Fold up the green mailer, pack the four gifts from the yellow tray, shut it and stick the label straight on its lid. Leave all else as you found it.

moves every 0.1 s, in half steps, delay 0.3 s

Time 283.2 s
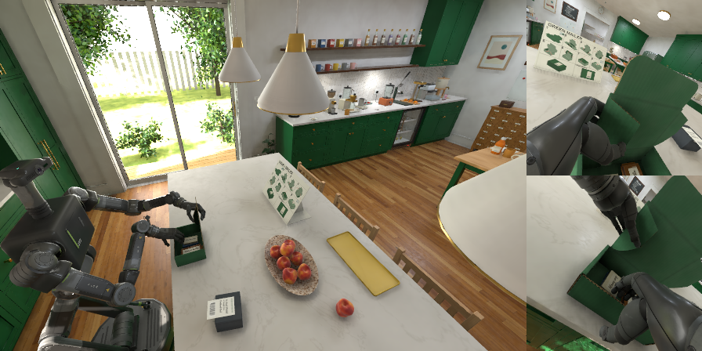C532 R366751470513599505592486536062t514508624i522585626m504585626r487586622l473588609e335743388 L398727491540546421409510460032t515479624i521432625m504432625r488432621l473430609e283734527

hold
hold
hold
Lt501499500
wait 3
Lt501500500
hold
hold
Lt500499500
hold
Lt500499500
hold
Lt500500501
Lt500500501
Lt501500500
Lt500500499
hold
hold
R499494498 L498496501
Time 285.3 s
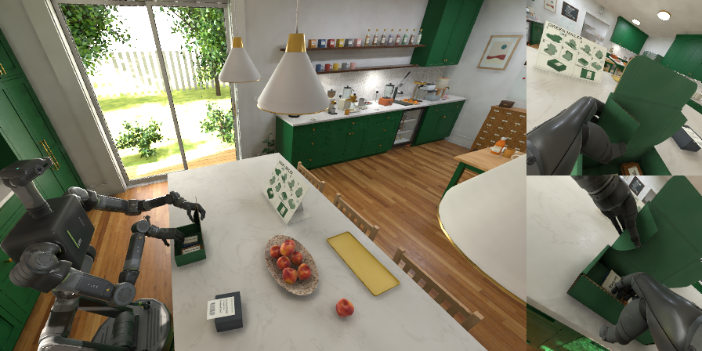C532 R366751470513599505592486536062t514508624i522585626m504585626r487586622l473588609e335743388 L399727491540546421409510460032t515479625i521432625m504432625r488432621l473430609e283734527

R499478498499504502500 L487486517t500499500
R499456498 L473474536
R500434492502504501500 L463466550
R505422481508502502500 L460466553t500498500
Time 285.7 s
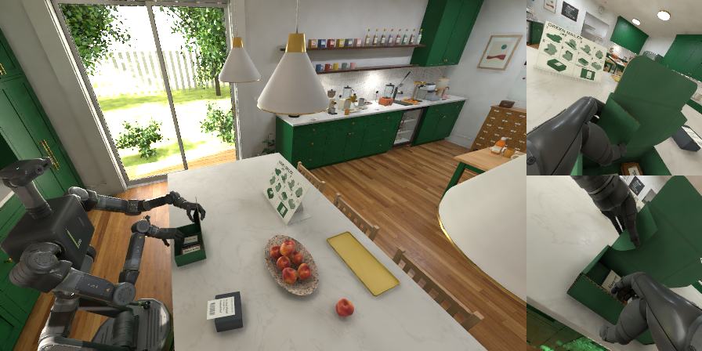C532 R366751470513599505592486536062t514508624i522585626m504585626r487586622l473588609e335743388 L398727492540546421409510460033t515480624i521432625m504432625r488432621l473430609e283734527

R520428450519502507500e531482465 L457468550502500501500t501491499i500503500m500502500
R535444418528500512500e531490413 L450472544504500501500t501490498i499504499m500503499
R546460396536500514500e513502381 L429488530513500506500t501490498i499505499
R545470390537500515500e487514376 L407506513523500508500t499502501i500498500m500499500
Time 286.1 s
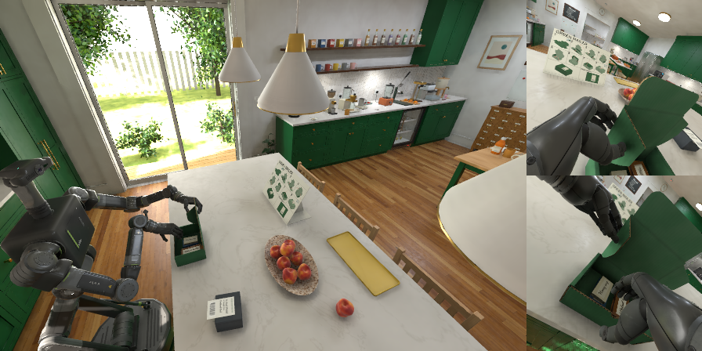C532 R367739468512599508593486533062t514508624i522585626m504585626r487586622l473588609e337740392 L392721501540546421409510459032t515478624i521432625m504432625r488432621l473430609e278732533

R545476392537500515500 L394524500530500511500
R544478396537500515500 L397530488532500511500
R551480400539500515500 L417534469536500514500
R557484406540500513500 L444530449537498515500
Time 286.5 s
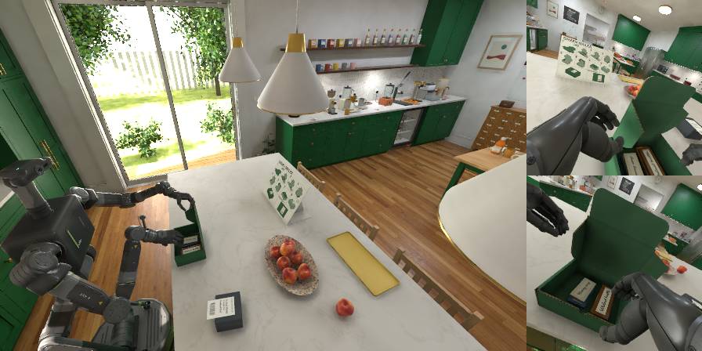C532 R375732450503595530594488530062t514508624i522585626m504585626r487586622l473588609e340740372 L378721507539555426409511460022t515471624i521434625m504434625r488432621l473430609e267729541

R566488419538502513500 L474526430537498515500
R574492429538502513500 L495520420538498513500
R583496442538502513500 L512516414538498513500
R588500452540502511500 L519516410538498513500
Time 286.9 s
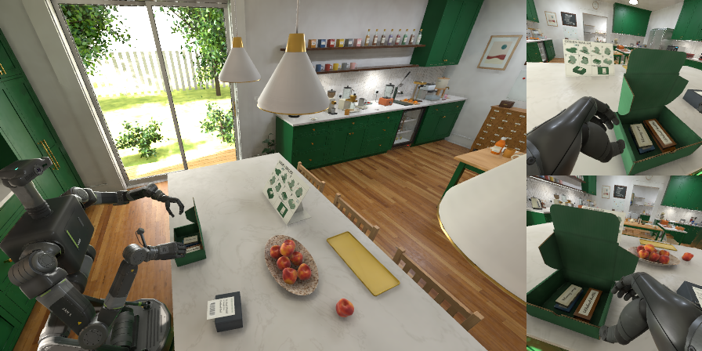C532 R385728433494584553595489528062t514508624i522585626m504585626r487586622l473588609e332742352 L363728501534574442409512461027t515474624i521432625m504432625r488432621l473430609e255727545

R595504464540502511500 L520514408540498513500
R600506476539502511500 L520514406540498513500
R606508492535504510500 L520514408540498513500
R609510512529504508500 L520518406537498515500
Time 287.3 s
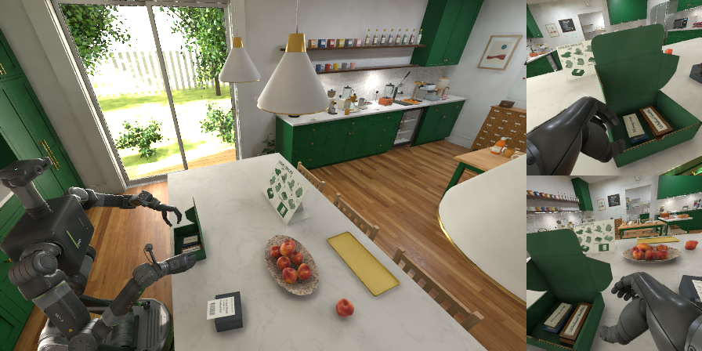C532 R401726423489567573597490524062t514508624i522585626m504585626r487586622l473588609e328742346 L365732486528589463408514463027t515474624i521432625m504432625r488432621l473430609e270730538

R603514539517502505500 L520522408538496513500
R591514561508502502500 L517526416536496512500e586482416
R564514576 L511538437527498508500e555490438
R535510582 L506550464515500504500
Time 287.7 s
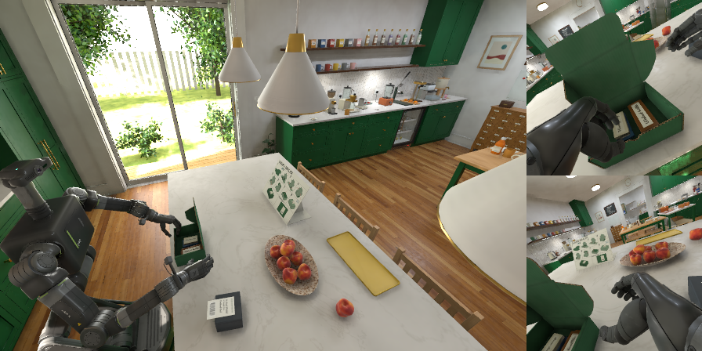C532 R421728422486548586597492521062t514508624i522585626m504585626r487586622l473588609e335741354 L368736469520597488407514465027t515474625i521432625m504432625r488432621l473430609e291730524

R504506584 L500560485
R483502576499500498500 L497560495502500501500
R480502548 L498542501
R488500521
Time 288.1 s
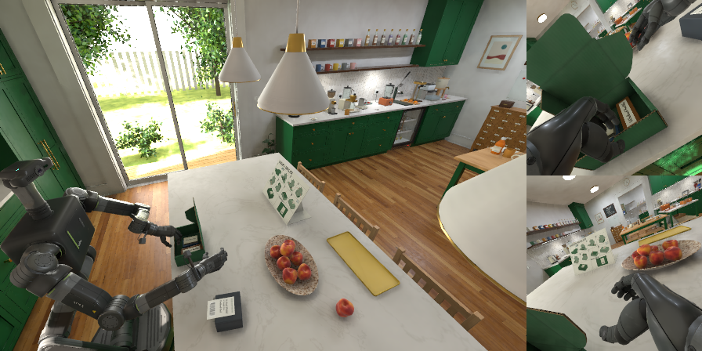C532 R433731436485546587598492520062t514508624i522585626m504585626r487586622l473588609e344736366 L371744458515599504407515466027t515474625i521432625m504432625r488432621l473430609e303729512

R497498503
Rt501500500
hold
hold
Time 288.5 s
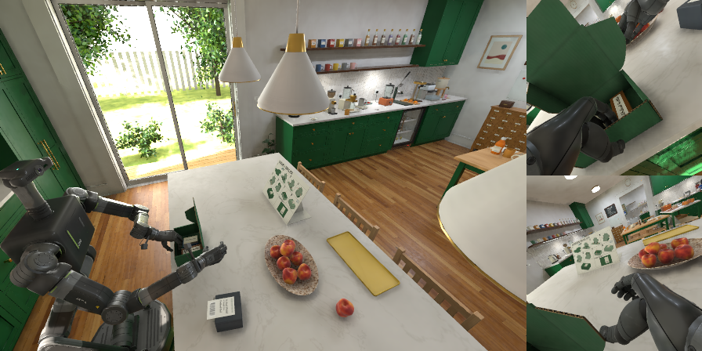C532 R431731444486547587598491520062t514508624i522585626m504585626r487586622l473588609e344736371 L371751458515599505407515466027t515474625i521432625m504432625r488432621l473430609e300732511

hold
R495496505 L495498505
L495498505
hold
hold
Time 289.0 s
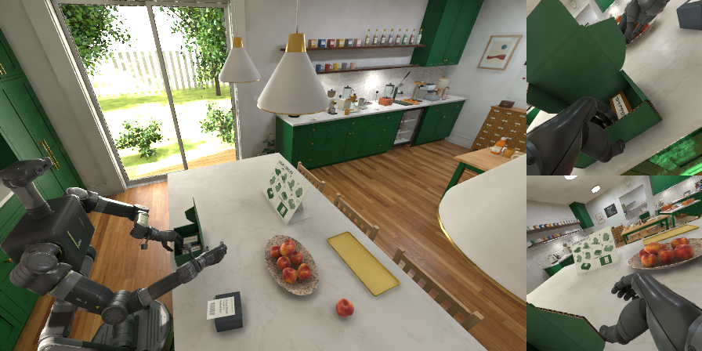C532 R431732444486547587598491520062t515508624i522585626m504585626r487586622l473588609e344736371 L371751458515599505407515466027t515474625i521432625m504432625r488432621l473430609e300732511

Lt500499500i500499500l500501500
L498498501t500494500i500503500m500504500r500505500l500505500
hold
Lt500495500m500504500l500505500
Rt500499500 Lt500495500i500504500m500504500r500505500l500505500
Lt500495500m500504500l500505500
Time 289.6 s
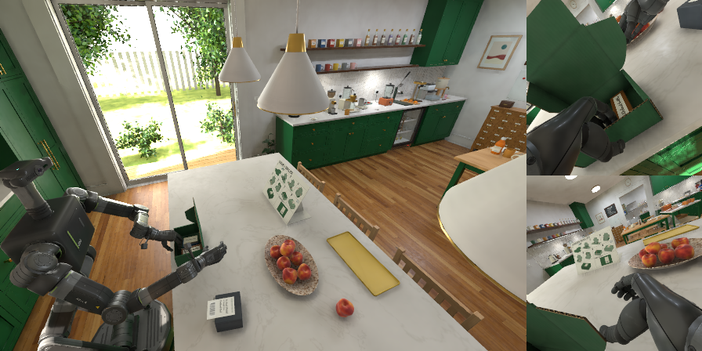C532 R431731444486547587598491520062t515508624i522585626m504585626r487586622l473588609e344737372 L371751458515599505407515466025t515473625i521432625m504433625r488433621l473431609e300732512

Lt500495500i500504500m500504500r500505500l500505500
Lt500495500i500504500m500504500r500505500l500506500
Lt500495500i500504500m500504500r500505500l500506500
Lt500495500i500504500m500505500r500505500l500506500
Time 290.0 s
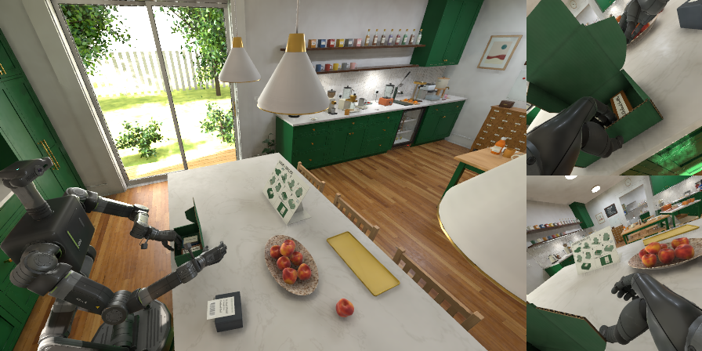C532 R431731444486547587598491520062t515508624i522585626m504585626r487586622l473588609e344737372 L371751458515599505407515466013t515466625i521437625m504439625r487439621l473438609e300732512

Lt500500499i500504500m500505500r500505500
Rt499500500 Lt500500499i500504500m500505500l500501500
Rt499500500 Li500504500m500504500r500500499
Rt500501500 Li500504500m499500500
